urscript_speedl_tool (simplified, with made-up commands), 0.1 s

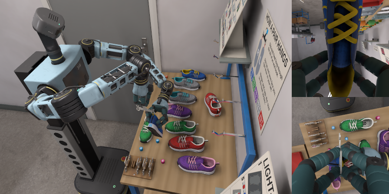R -92 680 705, -7 100 6, 40 -3 92, 0, tips 19 -5 130, 19 7 131, -19 7 130, -19 -5 130. L -51 799 674, -37 21 -90, 92 -6 -39, 30, tips 19 24 129, 19 -22 129, -19 -22 129, -19 22 129. Base. Camera 1835, -8 67 73, 99 12 0

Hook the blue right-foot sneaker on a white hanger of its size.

right: speedl(in_tool([0.000, 0.000, 0.000, 0.00, 0.00, 0.00]), a=5)
right: rq_move(255)
right: set_thumb([0.000, 0.000, 0.000])
right: set_index([0.000, 0.000, 0.000])
right: set_middle([0.000, 0.000, 0.000])
right: set_ring([0.000, 0.000, 0.000])
left: speedl(in_tool([0.000, 0.000, 0.000, 0.00, 0.00, 0.00]), a=5)
left: rq_move(182)
left: set_thumb([-0.001, 0.044, 0.006])
left: set_index([0.000, -0.058, 0.011])
left: set_middle([0.000, -0.063, 0.011])
left: set_ring([0.000, 0.064, 0.011])
set_base([0.000, 0.000, 0.00])
